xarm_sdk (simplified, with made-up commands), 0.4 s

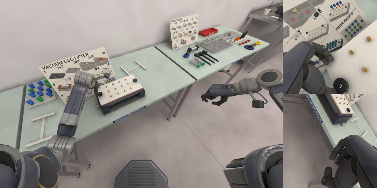R 420 -361 194, 1 0 -100, 42 91 1, 7, tips 17 30 107, 18 63 108, 7 43 74, -10 40 66, -21 39 59. L 569 295 120, -1 0 -100, -91 -41 0, 57, tips 4 -6 123, 24 -78 125, 6 -78 125, -10 -40 66, -21 -39 60. Base. Head 0 52. Camera 105 1 674, 61 0 -79, 0 -100 0
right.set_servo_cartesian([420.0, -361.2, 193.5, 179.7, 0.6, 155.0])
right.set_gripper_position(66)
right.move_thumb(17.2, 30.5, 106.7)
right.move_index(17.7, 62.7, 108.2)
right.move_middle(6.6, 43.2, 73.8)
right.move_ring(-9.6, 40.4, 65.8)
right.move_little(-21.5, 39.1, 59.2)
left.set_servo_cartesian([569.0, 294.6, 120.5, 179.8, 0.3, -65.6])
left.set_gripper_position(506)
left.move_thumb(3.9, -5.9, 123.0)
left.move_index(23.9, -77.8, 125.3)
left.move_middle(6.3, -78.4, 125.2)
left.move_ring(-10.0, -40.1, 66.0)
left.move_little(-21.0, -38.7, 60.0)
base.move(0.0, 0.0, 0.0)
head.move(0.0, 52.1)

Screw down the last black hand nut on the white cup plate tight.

right.set_servo_cartesian([420.3, -361.5, 193.2, 179.7, 0.5, 155.0])
right.move_thumb(17.3, 30.4, 106.7)
right.move_index(17.7, 62.9, 107.9)
right.move_middle(6.6, 43.4, 73.3)
right.move_ring(-9.7, 40.4, 65.6)
right.move_little(-21.4, 39.3, 59.4)
left.set_servo_cartesian([538.2, 275.0, 120.8, 180.3, 0.3, -48.3])
left.set_gripper_position(291)
left.move_thumb(19.5, -29.6, 122.9)
left.move_index(24.1, -77.5, 125.3)
left.move_middle(6.3, -77.8, 125.3)
left.move_ring(-10.1, -40.1, 65.6)
left.move_little(-20.7, -38.6, 60.0)
base.move(0.5, 0.2, -0.1)
head.move(-0.1, 52.0)
